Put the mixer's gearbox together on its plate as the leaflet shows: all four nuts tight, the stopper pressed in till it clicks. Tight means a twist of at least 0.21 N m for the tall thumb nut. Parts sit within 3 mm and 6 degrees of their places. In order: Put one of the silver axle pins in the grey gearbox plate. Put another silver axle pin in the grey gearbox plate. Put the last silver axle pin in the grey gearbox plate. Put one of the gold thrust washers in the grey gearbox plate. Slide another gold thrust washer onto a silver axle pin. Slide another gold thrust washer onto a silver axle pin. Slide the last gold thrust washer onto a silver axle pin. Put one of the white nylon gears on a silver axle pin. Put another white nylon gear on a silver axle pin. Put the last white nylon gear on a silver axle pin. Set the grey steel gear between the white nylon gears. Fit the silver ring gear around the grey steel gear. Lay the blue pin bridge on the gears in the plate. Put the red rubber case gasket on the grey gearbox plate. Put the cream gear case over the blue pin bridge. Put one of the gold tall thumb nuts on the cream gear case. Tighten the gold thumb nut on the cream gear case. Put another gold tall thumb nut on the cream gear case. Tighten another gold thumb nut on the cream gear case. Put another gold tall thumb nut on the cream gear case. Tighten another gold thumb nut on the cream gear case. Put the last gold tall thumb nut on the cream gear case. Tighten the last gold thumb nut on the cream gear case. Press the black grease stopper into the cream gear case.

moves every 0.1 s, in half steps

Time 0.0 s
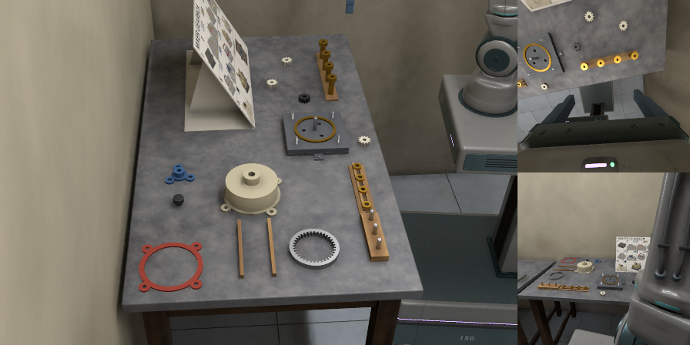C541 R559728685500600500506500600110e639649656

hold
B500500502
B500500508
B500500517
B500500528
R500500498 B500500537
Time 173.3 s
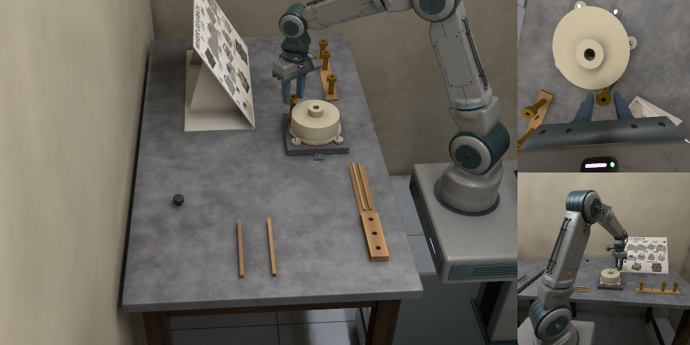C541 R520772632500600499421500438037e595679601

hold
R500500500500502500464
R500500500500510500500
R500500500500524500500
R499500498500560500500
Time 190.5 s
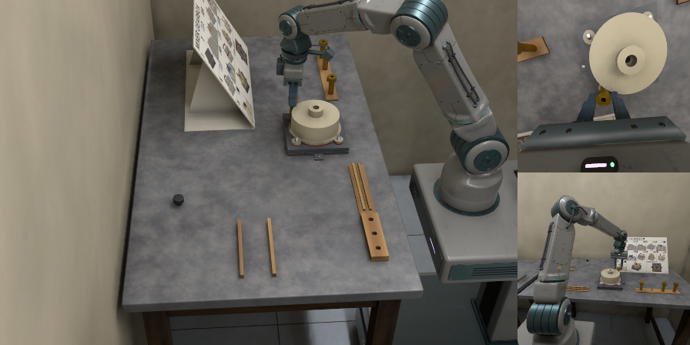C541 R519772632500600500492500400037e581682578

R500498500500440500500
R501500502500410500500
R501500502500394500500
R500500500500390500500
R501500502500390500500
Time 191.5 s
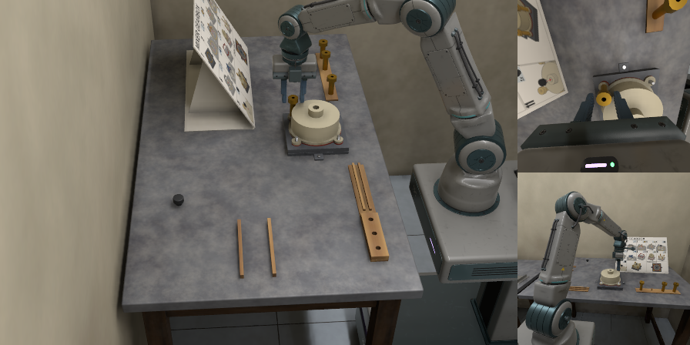C541 R520772632500600500599500511037e587680587

R500500500500390500500
R500500500500390500500
R500500500500390500500
R500500500500390500500
R500500500500390500500
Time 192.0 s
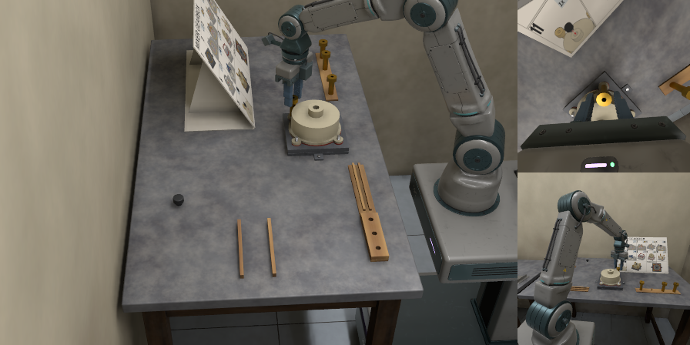C541 R520772632500600500547500588037e589679591

R500500500500390500500
R500500500500388500500
R500500500500388500500
R500500500500390500500
R500500500500390500500
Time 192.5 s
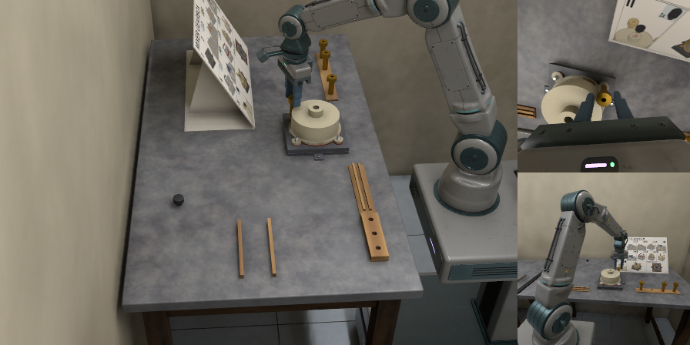C541 R519772632500600499454500589037e591679595

R500500500500390500500
R500500500501390502500
R500500500501390502500
R502500499500396500500
R500500500500432500500
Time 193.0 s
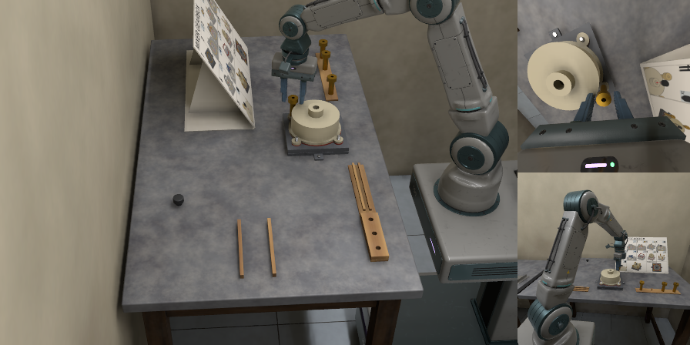C541 R520772632500600499401500517037e593679598

hold
hold
hold
R500500500500510500464
R500500500500526500500
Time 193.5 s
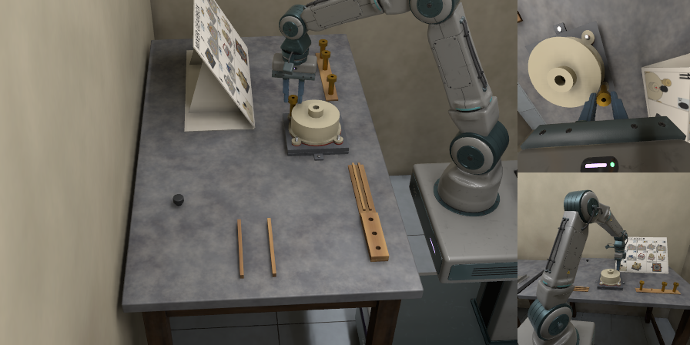C541 R520772632500600499401500516026e593679599

R500500500500560500500
R500500500500594500500
R500500500500612500500
R500500500500616500500
R500500500500616500500
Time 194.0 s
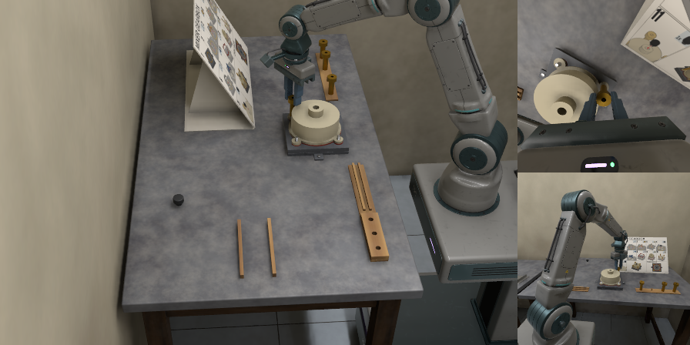C541 R520772632499600500438500579026e592679595

R500500500500618500500
R500500500499618498500
R500500500497618499500
R500500500498616501500
R500500500498616501500
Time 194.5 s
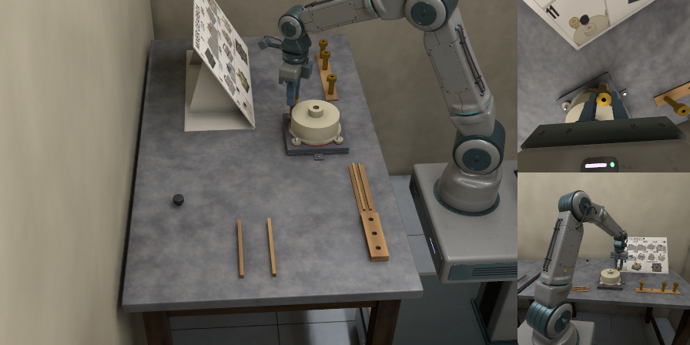C541 R520773632500600500544500590026e590679591

R499500498498616501500
R499500498498618501500
R499500498498618501500
R499500498498616501500
R499500498498616501500
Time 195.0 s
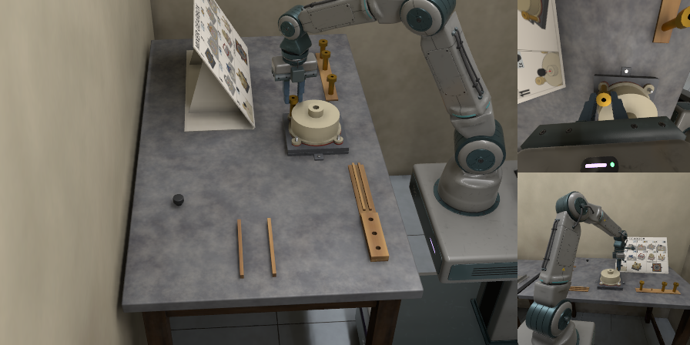C541 R520773632500600500600500509026e587680587

R499500498498616501500
R499500498498618501500
R499500498500612500500
R499498498500590500500
R499498498500564500500
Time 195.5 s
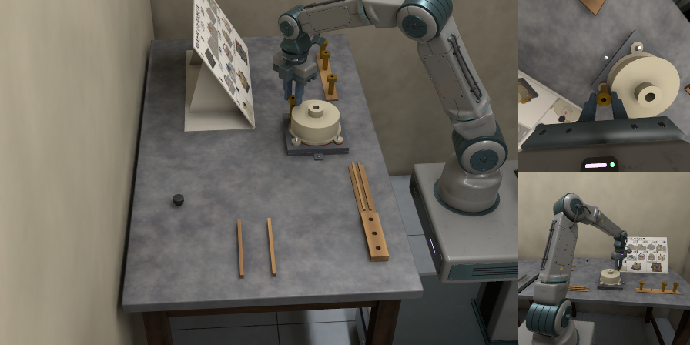C541 R520773632500600500569500427026e584681583

R499498498500548500500
R499498498500544500500
R499498498500544500500
R499498498500544500500
R499498498500546500500
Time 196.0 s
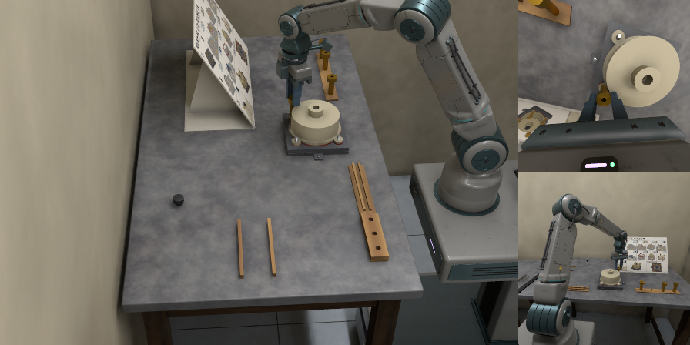C541 R520773632500600500536500407026e583681581

R499498498500542500500
R499498498500528500500
hold
hold
hold
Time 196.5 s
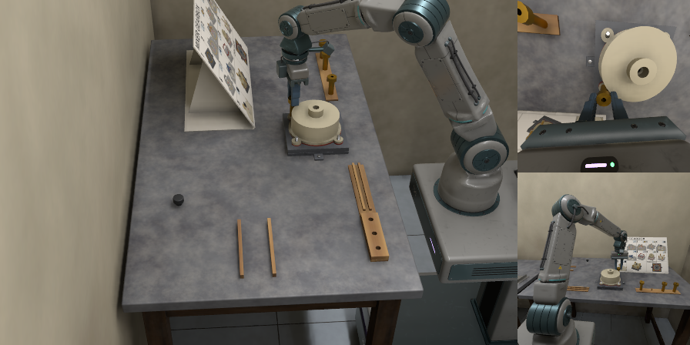C541 R520773632500600500521500402026e582682580

R499498498500502500519
hold
R500500500
hold
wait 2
R500476500
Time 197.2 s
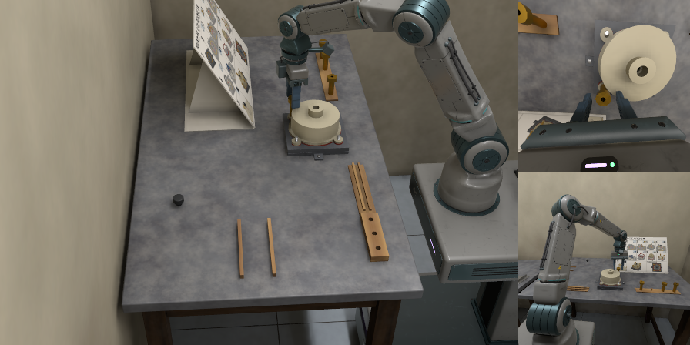C541 R520773632500600500520500402045e582682580

R502454503500496500500
R513450515500478500500
R527464531500456500500
R538476547500432500500
R549482558500416500500
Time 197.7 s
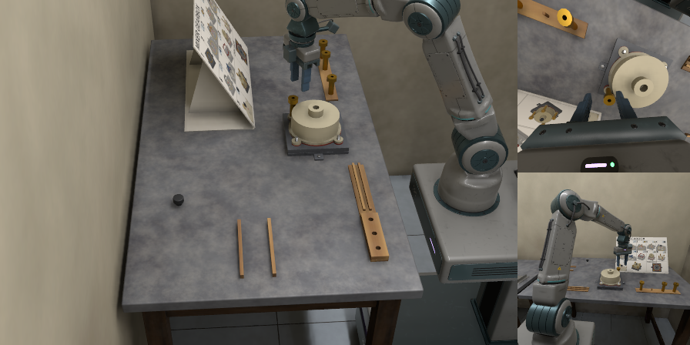C541 R525763639500600500553500415045e588679583

R554490564500406500500
R555496565500404500500
R554502566500404500500
R553504564502404499500
R553508564502404499500
